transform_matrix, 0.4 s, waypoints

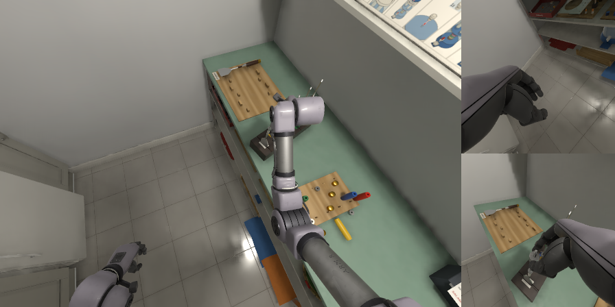R 641 -231 296, 22 36 -91, 77 -64 -6, 8, tips 15 29 124, 22 61 126, 5 44 67, -12 42 59, -27 39 54. L 195 337 73, -21 0 -98, -98 4 21, 26, tips 15 -26 124, 22 -68 126, 5 -68 126, -11 -40 66, -27 -38 59. Base. Camera 222 -7 851, 44 -5 -90, -11 -99 0
right matrix: 0.602 0.767 0.225 0.641 0.682 -0.639 0.356 -0.231 0.417 -0.061 -0.907 0.296; gripper: 0.008; thumb: 0.015 0.029 0.124; index: 0.022 0.061 0.126; middle: 0.005 0.044 0.067; ring: -0.012 0.042 0.059; little: -0.027 0.039 0.054
left matrix: -0.036 -0.977 -0.211 0.195 -0.999 0.038 -0.004 0.337 0.012 0.211 -0.977 0.073; gripper: 0.026; thumb: 0.015 -0.026 0.124; index: 0.022 -0.068 0.126; middle: 0.005 -0.068 0.126; ring: -0.011 -0.040 0.066; little: -0.027 -0.038 0.059
base: 0.000 0.000 0.000

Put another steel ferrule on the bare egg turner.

right matrix: 0.601 0.766 0.226 0.640 0.681 -0.640 0.356 -0.230 0.418 -0.060 -0.907 0.242; gripper: 0.000; thumb: 0.016 0.035 0.122; index: 0.022 0.055 0.124; little: -0.028 0.038 0.054
left matrix: -0.036 -0.977 -0.211 0.195 -0.999 0.038 -0.004 0.337 0.012 0.211 -0.978 0.073; gripper: 0.027; index: 0.023 -0.068 0.126; ring: -0.012 -0.040 0.065
